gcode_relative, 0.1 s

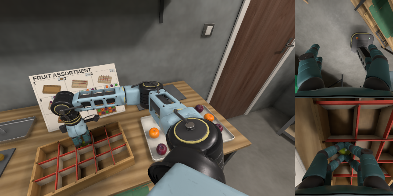R 494 -234 59, 0 0 -100, -80 60 0, 0, tips 19 -5 131, 19 7 131, -19 7 131, -19 -5 132. L 320 385 296, 0 0 -100, 0 -100 0, 112, tips 19 66 131, 19 -66 131, -19 -66 131, -19 66 131. Base. Head -62 38. Camera 92 -76 557, 37 -70 -61, -89 -46 0

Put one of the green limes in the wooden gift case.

T1 G91 G1 X1.8 Y-0.7 Z0.3
